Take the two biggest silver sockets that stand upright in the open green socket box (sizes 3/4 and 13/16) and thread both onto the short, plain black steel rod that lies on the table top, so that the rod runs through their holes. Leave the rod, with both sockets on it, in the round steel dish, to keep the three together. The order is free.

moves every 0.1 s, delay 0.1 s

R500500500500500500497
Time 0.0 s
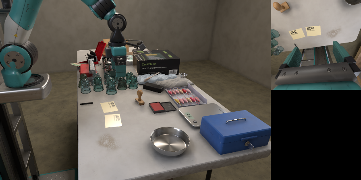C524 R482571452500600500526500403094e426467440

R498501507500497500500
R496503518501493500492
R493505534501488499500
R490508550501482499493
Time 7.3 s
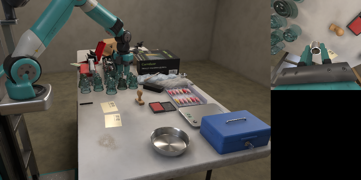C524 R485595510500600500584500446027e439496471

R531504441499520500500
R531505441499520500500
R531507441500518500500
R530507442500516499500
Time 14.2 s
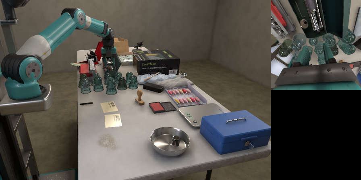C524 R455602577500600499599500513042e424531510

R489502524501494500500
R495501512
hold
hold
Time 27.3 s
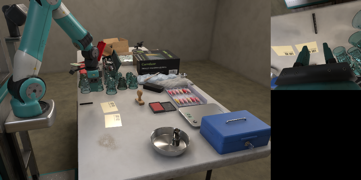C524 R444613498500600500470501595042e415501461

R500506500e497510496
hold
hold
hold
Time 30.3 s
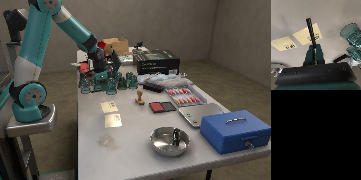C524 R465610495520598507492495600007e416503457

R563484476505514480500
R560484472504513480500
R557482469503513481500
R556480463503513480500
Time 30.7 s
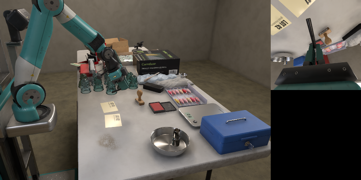C524 R493602483551586506512486598007e421504453

R552480460501512480500
R549480457500511480500
R546481454499510480500
R543482450498510479500
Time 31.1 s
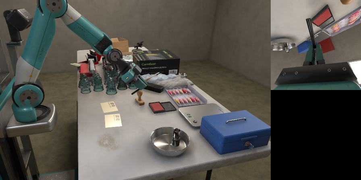C524 R512595467570571498522480595007e425505450

R541483446497510479500
R536486444496509479500
R531489441495508479500
R526492440493508479500
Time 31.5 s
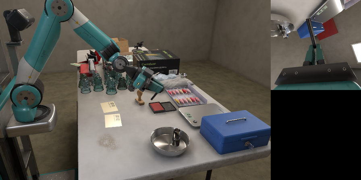C524 R530588441588544483529476593007e435509445

R522494438492507479500
R516497440491506480500
R510499444490505482500
R507503450490504484500
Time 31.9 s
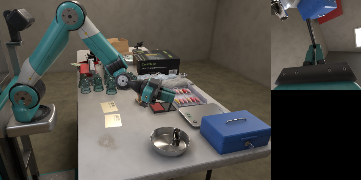C524 R537586419594518472531478593007e444514440

R504506459492503487500
R502511477495502492500
R501515491
R501512498
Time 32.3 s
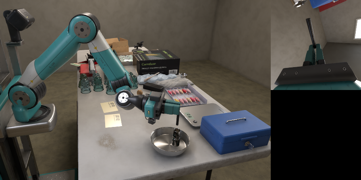C524 R538590405595500468532483593007e458526434

hold
hold
hold
R500507502
R500515503
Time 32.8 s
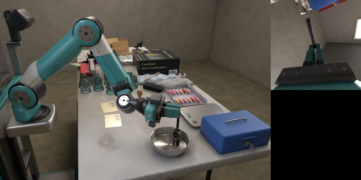C524 R538592405595500468532483593007e460528435

R501518503
R501515502
R500511501
R500507501
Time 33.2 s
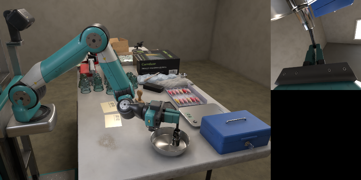C524 R539599406595500468532483593007e465534437

R500503500
hold
hold
R498501500
hold
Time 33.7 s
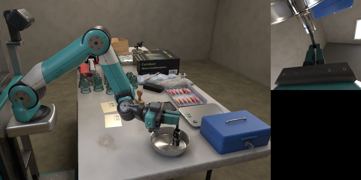C524 R539599406595500468532483593007e465535437

R500501499
R502501498
R500501498
R498501499
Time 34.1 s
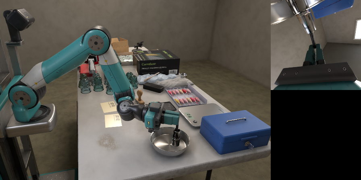C524 R539599405595500468532483593007e465535437

R499501498
R501501498
R500501498
R498500499
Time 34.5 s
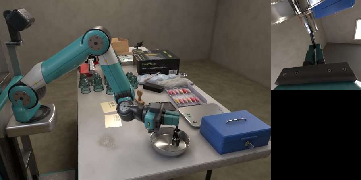C524 R538599405595500468532483593007e465535436

R498500498
hold
R500501499
R500502500
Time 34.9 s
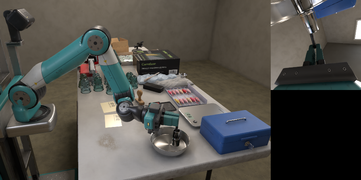C524 R538599404595500467532483593007e465535436

hold
hold
hold
R501501501
R501504502
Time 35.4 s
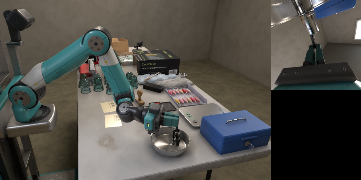C524 R538600404595500467532483593007e466536436

R501507502
R501510502
R501514503
R501513503
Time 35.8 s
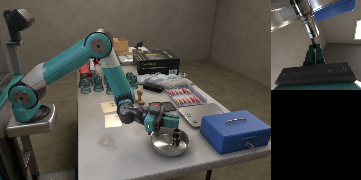C524 R538604405595500468532483593007e469541437

R500510502
R500506500
R499503500
R498501500
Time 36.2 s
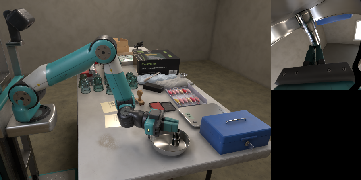C524 R539607405595500468532483593007e471544438

R500501499
R502501498
R501501498
R498501500
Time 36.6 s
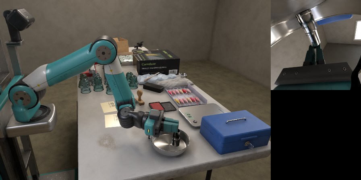C524 R539607405595500468532483593007e471544438

R498501499
R501501498
R500501497
R498500498
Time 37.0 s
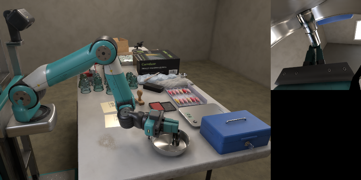C524 R539607405595500468532483593007e471544438

R498500498
R499500499499500500500
R501500502495500502500
R502500505491500503500
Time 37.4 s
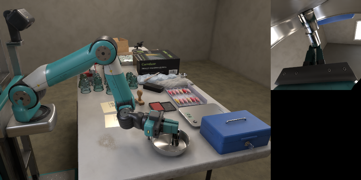C524 R538607404595500468532483593007e471544437

R503500507489500504500
R503501508490500503500
R502500506494500502500
hold
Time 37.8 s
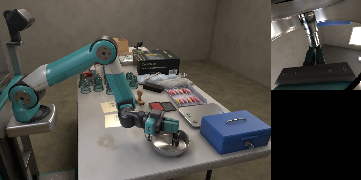C524 R539607406595500467533498595007e471545439

hold
hold
R500500500500500500528
hold
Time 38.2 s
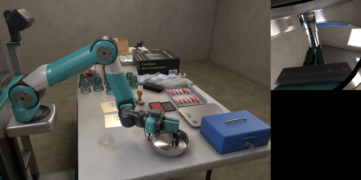C524 R539608407595500467533500595007e471545440

hold
hold
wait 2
R499490500
R498480500
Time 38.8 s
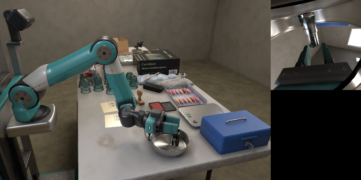C524 R539607407595500467533500595035e470543439

R493473502501500504500
R486473504503500509500
R479471507504500513500
R476476509505500515500
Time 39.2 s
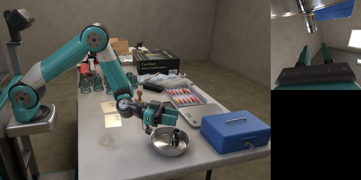C524 R536598408594506467533500594035e461529437

R478481509504499513500
R484487506503499509500
R492494503502500505500
hold
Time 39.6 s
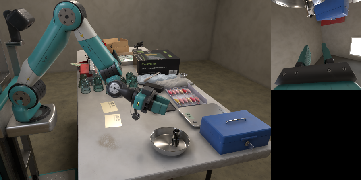C524 R527589411592525469532500595035e442512435

hold
hold
hold
hold
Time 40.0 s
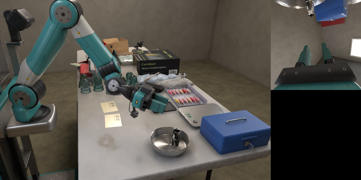C524 R527589411591526469532500595035e442512435

hold
hold
hold
hold
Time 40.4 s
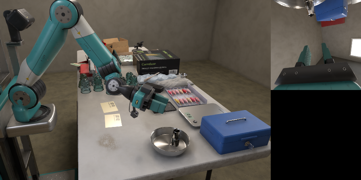C524 R527589411591526469532500595035e442512435

done
